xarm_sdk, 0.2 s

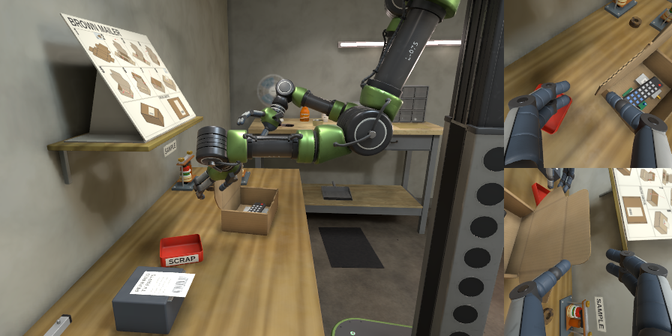R 592 -112 294, 66 69 -30, 37 5 93, 52, tips 0 -35 145, 12 34 146, -12 34 147. L 616 186 171, 50 -44 -74, -66 -75 0, 52, tips 0 35 145, 12 -34 146, -12 -34 146. Base. Camera 287 1017 498, 23 -93 -28, -97 -24 -1
right.set_servo_cartesian([591.9, -112.4, 293.7, 107.8, -12.6, 132.1])
right.set_gripper_position(349)
right.move_thumb(0.0, -34.8, 145.1)
right.move_index(11.5, 34.2, 146.3)
right.move_middle(-11.5, 34.1, 146.6)
left.set_servo_cartesian([615.8, 185.9, 171.3, -180.0, -42.1, -41.3])
left.set_gripper_position(353)
left.move_thumb(0.0, 35.1, 144.9)
left.move_index(11.5, -34.2, 146.3)
left.move_middle(-11.5, -34.4, 146.3)
base.move(0.0, 0.0, 0.0)

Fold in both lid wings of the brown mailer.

right.set_servo_cartesian([609.5, -152.1, 268.0, 118.2, -33.4, 111.2])
right.set_gripper_position(352)
right.move_thumb(0.0, -35.0, 145.2)
right.move_index(11.5, 34.5, 146.3)
right.move_middle(-11.5, 34.4, 146.6)
left.set_gripper_position(357)
left.move_thumb(0.0, 35.4, 144.9)
left.move_index(11.5, -34.9, 146.4)
left.move_middle(-11.5, -34.8, 146.3)
base.move(-0.1, 0.2, 0.0)
